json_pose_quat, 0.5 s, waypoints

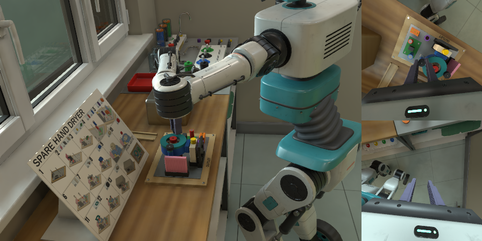R 330 -342 211, 0 0 -100, 26 -96 0, 40. L 301 349 110, -1 -1 -100, -94 33 0, 22. Base. Camera -515 1074 764, 64 -59 -50, -71 -70 -8
{"right": {"position": [0.330, -0.342, 0.211], "rotation": [0.001, -0.991, -0.133, -0.002], "gripper": 0.040}, "left": {"position": [0.301, 0.349, 0.110], "rotation": [0.005, 0.578, -0.816, 0.002], "gripper": 0.022}, "base": [0.000, 0.000, 0.000]}

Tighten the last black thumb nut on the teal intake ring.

{"right": {"position": [0.330, -0.341, 0.211]}, "left": {"position": [0.301, 0.352, 0.110], "rotation": [0.000, 0.255, -0.967, -0.001], "gripper": 0.014}}
